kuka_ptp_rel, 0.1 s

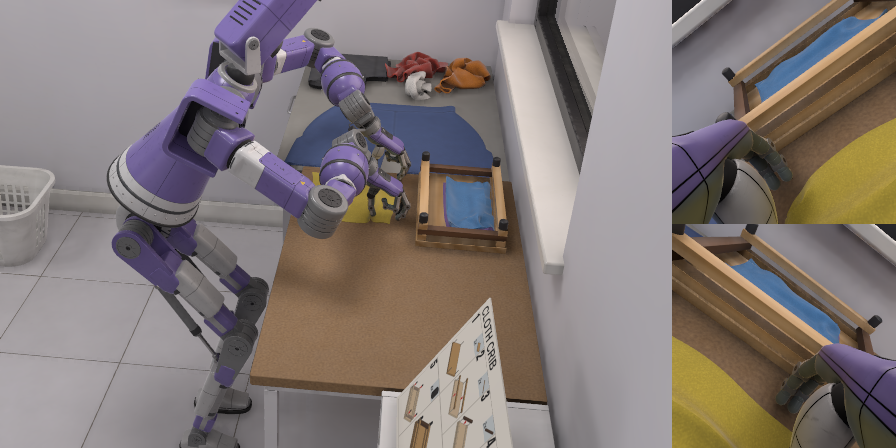R joints 95 25 -82 117 31 -94 84, 482 1 19, -1 0 -100, 100 1 -1, 49, tips 15 15 124, 24 79 125, 7 79 125, -10 40 66. L joints 110 64 -99 129 38 -68 78, 477 202 24, 0 0 -100, -100 -2 0, 47, tips 15 -16 124, 24 -78 125, 6 -78 125, -10 -40 66. Torso joints 373. Base. Camera 502 -1955 1209, -7 84 -53, 99 10 3

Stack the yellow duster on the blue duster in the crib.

R: PTP_REL {A1 0.14, A2 0.07, A3 0.19, A4 0.25, A5 0.22, A6 -0.25, A7 -0.03}
R: GRIP(49.1)
L: PTP_REL {A1 0.00, A2 0.14, A3 0.04, A4 0.07, A5 0.23, A6 0.14, A7 -0.04}
L: GRIP(46.8)
